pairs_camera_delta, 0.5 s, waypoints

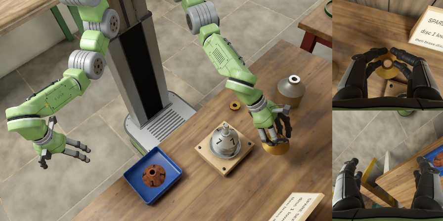R -342 163 910, 14 56 81, 99 -16 -6, 126, tips 18 -74 147, 18 74 147, -18 74 147, -18 -74 147. L 381 88 873, 64 68 36, -54 73 -42, 4, tips 19 13 143, 18 -8 142, -18 -20 146, -18 21 146. Base. Camera 943, -14 -57 -81

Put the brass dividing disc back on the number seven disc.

R: position x=+0 y=+0 z=+0 index index_x=+0 index_y=+0 index_z=+0 middle middle_x=+0 middle_y=+0 middle_z=+0 ring ring_x=+0 ring_y=+0 ring_z=+0 | L: position x=-136 y=-71 z=-67 rotation rx=-0.8 ry=-3.2 rz=-4.5 grip=-1 thumb thumb_x=+0 thumb_y=+0 thumb_z=+0 index index_x=+0 index_y=+0 index_z=+0 middle middle_x=+0 middle_y=+14 middle_z=-5 ring ring_x=+0 ring_y=-14 ring_z=-4 | base forward=+0 left=+0 turn_left=+0.0
